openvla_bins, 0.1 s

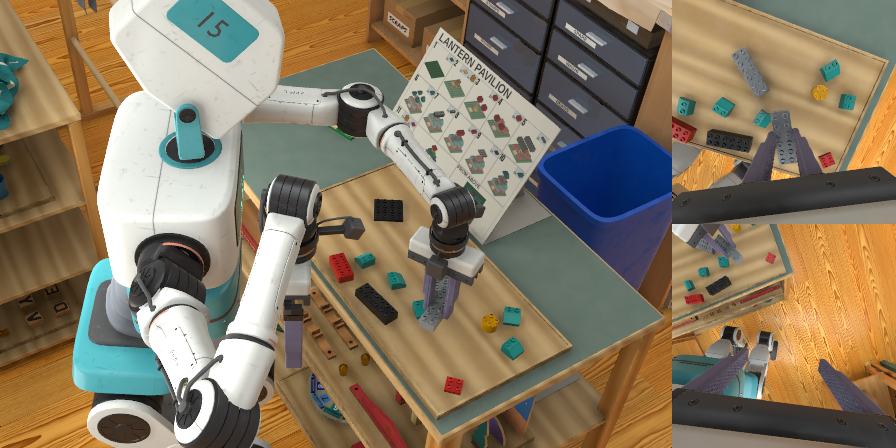R -64 151 1384, -3 71 71, 2 71 -71, 128. L 194 156 1722, -2 71 70, 85 38 -37, 30. Base. Camera 2146, 3 -71 -70

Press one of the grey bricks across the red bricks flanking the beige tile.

128 128 128 128 128 128 255 123 114 139 127 138 137 0 128 128 128
